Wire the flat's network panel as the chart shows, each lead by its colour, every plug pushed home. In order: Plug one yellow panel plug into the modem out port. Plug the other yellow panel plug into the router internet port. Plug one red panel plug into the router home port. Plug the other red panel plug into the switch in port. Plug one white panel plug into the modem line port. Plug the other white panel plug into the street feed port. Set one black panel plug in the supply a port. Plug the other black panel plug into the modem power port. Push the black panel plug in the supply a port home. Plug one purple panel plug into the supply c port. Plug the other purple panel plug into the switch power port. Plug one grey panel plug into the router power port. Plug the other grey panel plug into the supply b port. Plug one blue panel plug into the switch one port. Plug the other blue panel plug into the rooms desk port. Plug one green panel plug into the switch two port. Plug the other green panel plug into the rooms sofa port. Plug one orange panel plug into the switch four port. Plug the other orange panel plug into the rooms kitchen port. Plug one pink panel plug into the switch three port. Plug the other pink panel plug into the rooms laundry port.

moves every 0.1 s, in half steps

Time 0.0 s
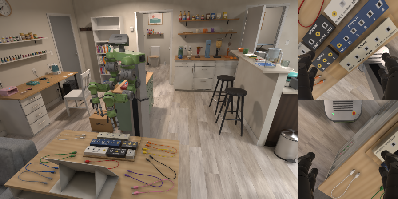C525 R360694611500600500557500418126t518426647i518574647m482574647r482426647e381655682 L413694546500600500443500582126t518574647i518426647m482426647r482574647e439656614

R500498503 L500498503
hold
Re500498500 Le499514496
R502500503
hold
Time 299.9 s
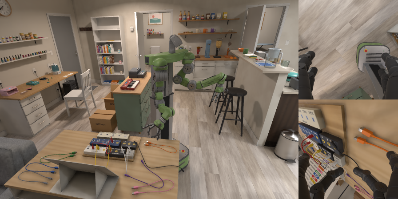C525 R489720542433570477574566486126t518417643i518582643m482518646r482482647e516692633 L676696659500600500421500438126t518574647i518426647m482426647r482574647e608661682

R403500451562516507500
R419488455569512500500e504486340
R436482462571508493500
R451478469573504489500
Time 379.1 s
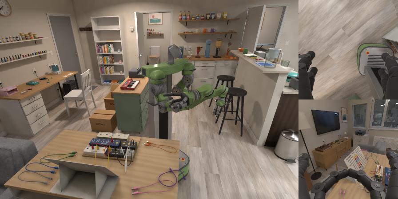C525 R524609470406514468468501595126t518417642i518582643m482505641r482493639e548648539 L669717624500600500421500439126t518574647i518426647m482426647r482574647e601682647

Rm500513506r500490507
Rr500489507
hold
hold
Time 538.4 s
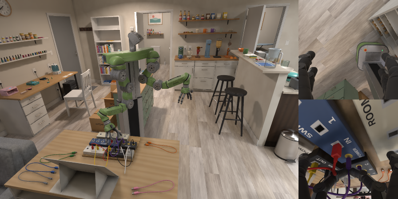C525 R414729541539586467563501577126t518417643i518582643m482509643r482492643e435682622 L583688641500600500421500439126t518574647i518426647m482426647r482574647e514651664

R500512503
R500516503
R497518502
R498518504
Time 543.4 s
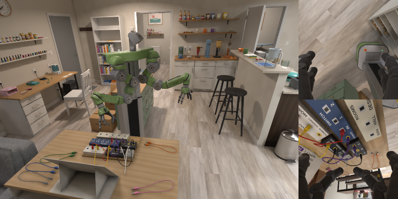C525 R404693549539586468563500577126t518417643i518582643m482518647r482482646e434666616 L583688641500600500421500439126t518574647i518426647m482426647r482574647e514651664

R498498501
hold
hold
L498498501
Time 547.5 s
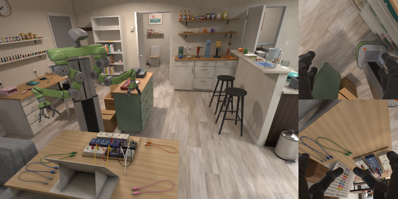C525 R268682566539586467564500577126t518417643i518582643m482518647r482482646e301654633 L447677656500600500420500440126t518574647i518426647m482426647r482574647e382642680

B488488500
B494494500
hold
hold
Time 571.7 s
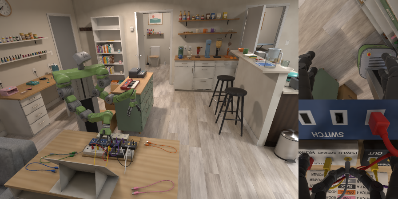C525 R395730522488585449599504484126t518417643i518582643m482508645r482486646e339697593 L445730657500600500420500440126t518574647i518426647m482426647r482574647e377695681

hold
hold
hold
hold
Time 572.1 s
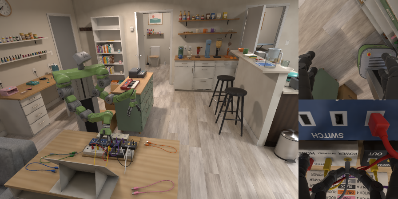C525 R395730522488585449599504484126t518417643i518582643m482508645r482487646e339697593 L445730657500600500420500440126t518574647i518426647m482426647r482574647e377695681

R497504500500500497500
R497506500499500496500
R497506500498500494500
R497508500498500494500
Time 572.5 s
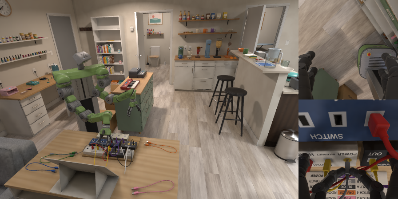C525 R395731522491585448599501484126t518417643i518582643m482508645r482487646e338698593 L445730657500600500420500440126t518574647i518426647m482426647r482574647e377695681

R497510500
R497510500
hold
hold
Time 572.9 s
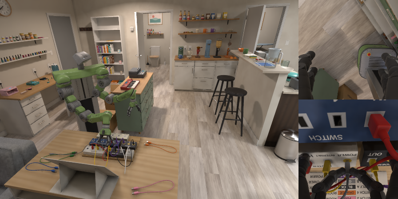C525 R395731522492585448599500484126t518417643i518582643m482509645r482487646e337699594 L445730657500600500420500440126t518574647i518426647m482426647r482574647e377695680

hold
Rm500515499r500490500
Rm500512497r500485499
Rm500512497r500485499
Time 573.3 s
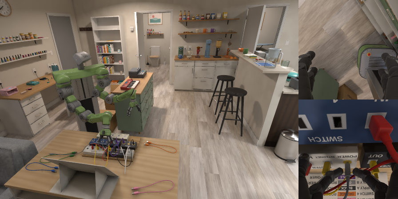C525 R395732522491585448599500484126t518416643i518583642m482518642r482478645e337699594 L445730657500600500420500440126t518574647i518426647m482426647r482574647e377695680

R498500501502500499500t500496497m500509500r500492500
Rt501493496i500500501m500502502r500502501
Rt501495497m500499503r500506501
R497498500i500499501m500497502r500506501
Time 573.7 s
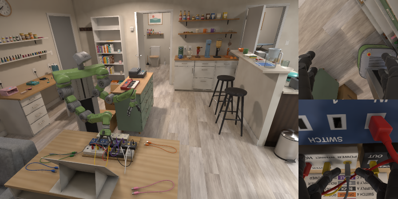C525 R395732522492586449599500484126t519411639i518584643m482522644r482477646e337699594 L445730657500600500420500440126t518574647i518426647m482426647r482574647e377695681

Rt500505502i500497501r500504500
Rt499507503i500496501
Rm500499500
Rt500502502i500497500r500501500
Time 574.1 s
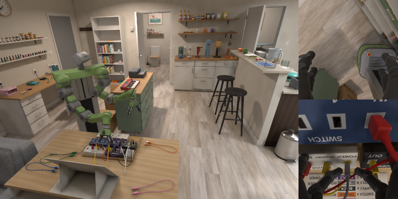C525 R395732522492586449599500484126t518417642i518581643m482520645r482480646e337699593 L445730657500600500420500440126t518574647i518426647m482426647r482574647e377695681

Rt500499500i500498500
Rt500504503i500499500
R496494498t501507504i500502500
R495486496t501509505i500502501
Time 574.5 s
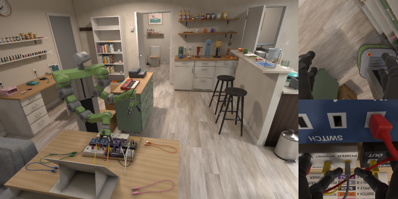C525 R394732522492586449599500484126t519421645i518582643m482520645r482481646e337699593 L445730657500600500420500440126t518574647i518426647m482426647r482574647e377695681

R495482496502500499500i500503500
R495482496t500496498i500501500
R496486498502500499500t499491495i500499500m500500501
R494490499t499493496r500500501
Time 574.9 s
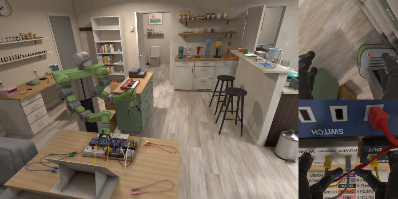C525 R394729521492586450599500484126t519418643i518583643m482520645r482481646e337698592 L445730657500600500420500440126t518574647i518426647m482426647r482574647e377695681

R496494501m500500501
hold
R498498501
hold
Rm500491501r500508500
Rm500484498r500515497
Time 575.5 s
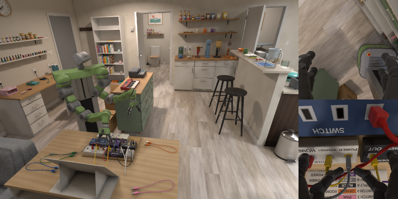C525 R394728521492586450599500484126t518417643i518582643m482516647r482484647e337697592 L445730657500600500420500440126t518574647i518426647m482426647r482574647e377695681

hold
hold
Rm500491497r500510497
Rm500486495r500515495
Rm500483493r500519493
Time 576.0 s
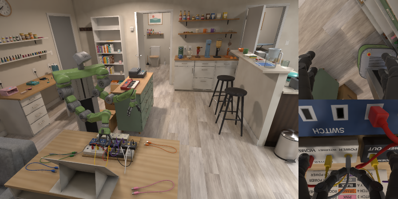C525 R394728521492586450599500484126t518417642i518582643m482509646r482491646e337697592 L445730657500600500420500440126t518574647i518426647m482426647r482574647e377695681

Rm500479491r500522491
Rm500476488r500523489
Rm500475486r500525486
hold
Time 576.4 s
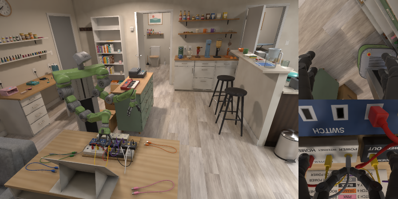C525 R394728521492586450599500484126t518417642i518582643m482504645r482496645e337697592 L445730657500600500420500440126t518574647i518426647m482426647r482574647e377695681

hold
Rm500500499r500500499
hold
Rm500499499
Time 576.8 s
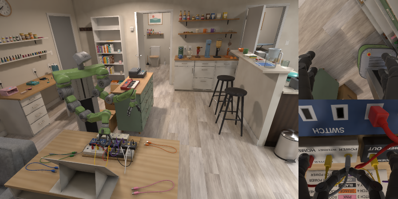C525 R394728521492586450599500484126t518417642i518582643m482507645r482493645e337697592 L445730657500600500420500440126t518574647i518426647m482426647r482574647e377695681

hold
hold
Rm500511502r500489502
hold
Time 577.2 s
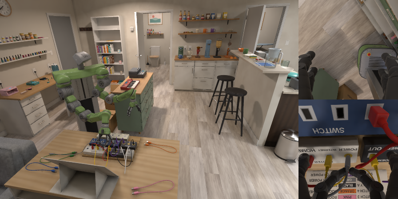C525 R394728521492586450599500484126t518417642i518582643m482511646r482489646e337697592 L445730657500600500420500440126t518574647i518426647m482426647r482574647e377695681

Rr500485502
hold
Rr500497500
Rr500502499
Rr500504499
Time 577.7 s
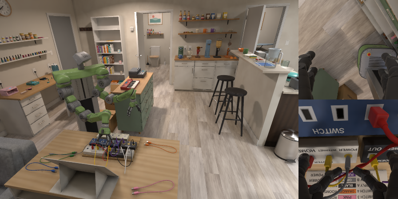C525 R394728521492586450599500484126t518417643i518582643m482517647r482479647e337698592 L445730657500600500420500440126t518574647i518426647m482426647r482574647e377695681

hold
hold
R496498505
R495500511
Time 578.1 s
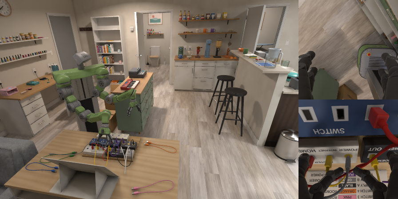C525 R394728522492586450599500484126t518417643i518582643m482518647r482482646e337698592 L445730657500600500420500440126t518574647i518426647m482426647r482574647e377695681

hold
hold
hold
hold
Rm500490500r500510500
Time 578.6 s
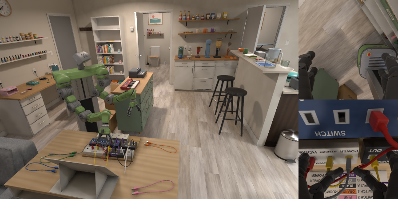C525 R394728522492586450599500484126t518417643i518582643m482517647r482482646e336698593 L445730657500600500420500440126t518574647i518426647m482426647r482574647e377695681

hold
hold
Rm500495499r500506500
Rm500492497r500509498
Rm500489496r500512497
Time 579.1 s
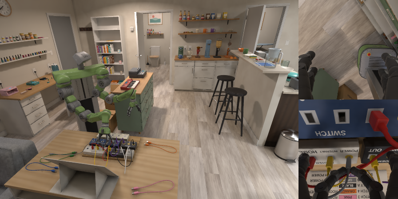C525 R394728522492586450599500484126t518417642i518582643m482511648r482489648e336698593 L445730657500600500420500440126t518574647i518426647m482426647r482574647e377695681

Rm500487494r500515495
Rm500485493r500516493
Rm500484492r500517491
hold
